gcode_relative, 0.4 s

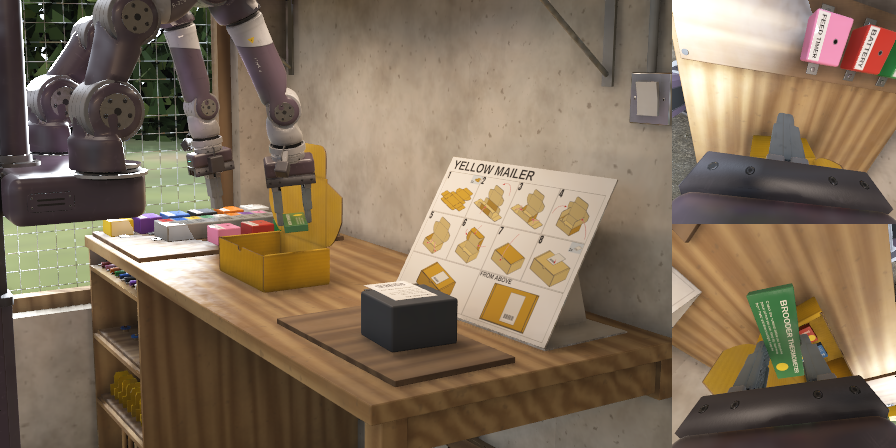R 442 -127 1002, 17 17 -97, -92 39 -9, 44. L 423 236 982, 15 2 -99, 99 0 15, 0. Base. Camera -375 -1799 1316, 47 86 -17, 88 -48 0

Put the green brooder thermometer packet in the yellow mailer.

T1 G91 G1 X7.2 Y90.3 Z-19.3 A-0.5 B2.2 C12.9 S43.1
T2 G91 G1 X0.1 Y0.4 Z-0.2
